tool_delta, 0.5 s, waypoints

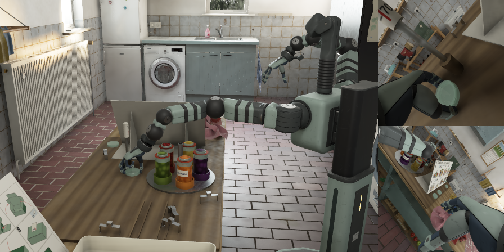R 411 387 1863, 1 100 0, -100 1 -1, 81, tips 13 -10 103, 18 89 104, 3 90 105, -11 90 102. L -235 696 1515, 0 100 0, 100 0 3, 54, tips 12 -7 105, 20 -73 105, 5 -73 105, -8 -34 53. Base. Camera 720, 0 31 95, 100 0 0

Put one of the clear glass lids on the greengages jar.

R500500500t500500500i500500500 L500500493500500500485t501488500i499507500m500507499r500500496 B500500500
